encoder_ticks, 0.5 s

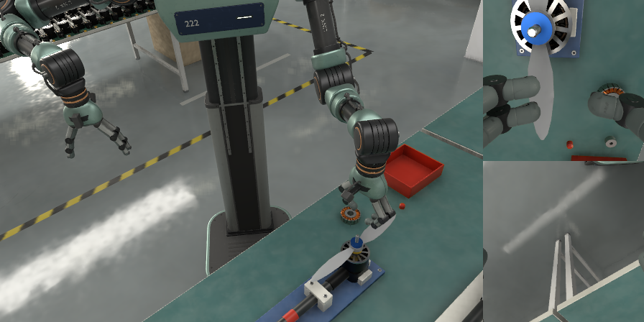R joints -19 80 136 69 -83 -45, 322 -352 294, 0 0 -100, 0 100 0, 126, tips 0 -75 146, 12 74 147, -12 74 147. L joints 19 9 85 9 -105 34, 515 293 164, -1 0 -100, -83 -56 1, 35, tips 0 27 129, 12 -25 130, -12 -25 131. Torso joints 889. Base. Camera 1121 46 868, -77 -3 -64, 4 99 -10
1827,2959,3592,2836,1099,1538,126,0,-75,146,12,74,147,-12,74,147,2265,2147,3020,2145,854,2430,35,0,27,129,12,-25,130,-12,-25,131,889,0,0,2048

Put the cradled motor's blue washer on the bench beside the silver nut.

1825,2962,3593,2837,1103,1541,126,0,-75,146,12,74,147,-12,74,147,2358,2096,2857,2091,927,2422,35,0,27,129,12,-25,130,-12,-25,131,889,0,0,2048
